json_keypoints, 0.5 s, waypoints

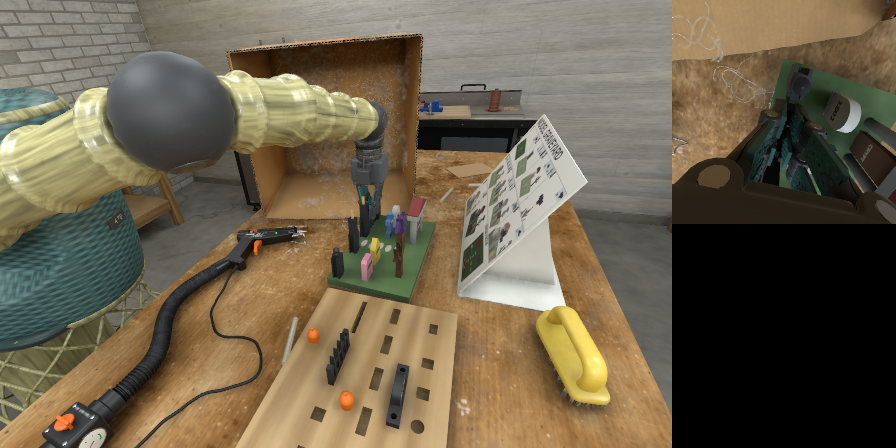R 804 64 72, 0 0 -100, 89 -46 -1, 7. Base. Camera 706 -678 479, 0 86 -51, 100 -5 -8
{"arm": {"points": [804.4, 63.3, 191.6, 791.9, 70.2, 71.7, 816.0, 57.5, 71.6]}, "base": [0.0, 0.0, 0.000]}

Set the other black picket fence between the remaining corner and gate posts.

{"arm": {"points": [804.3, 63.2, 192.7, 784.3, 74.3, 72.9, 823.4, 53.3, 72.6]}}
